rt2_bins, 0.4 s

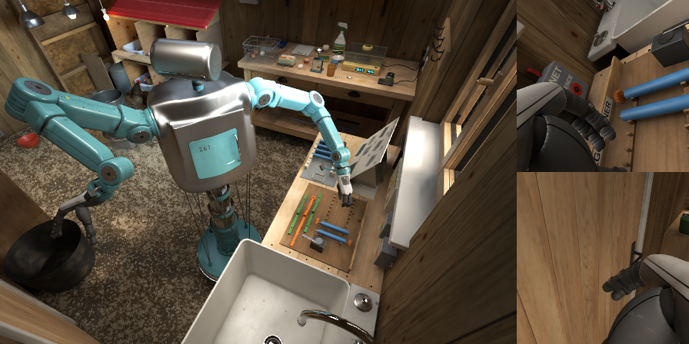R 352 -489 507, 50 -41 -76, -63 -78 0, 96, tips 15 -12 123, 21 106 124, 4 106 125. L 394 493 115, 11 4 -99, -96 28 -10, 30, tips 15 -24 124, 24 -69 125, 6 -69 126. Base. Camera 919 -201 1139, -62 30 -72, 46 89 -2

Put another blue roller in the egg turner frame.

0 128 128 128 128 128 128 0 128 128 128 128 128 128 128 128 128 147 91 107 150 97 52 174 128 128 128 128 128 128 128 128 128 128 128 128
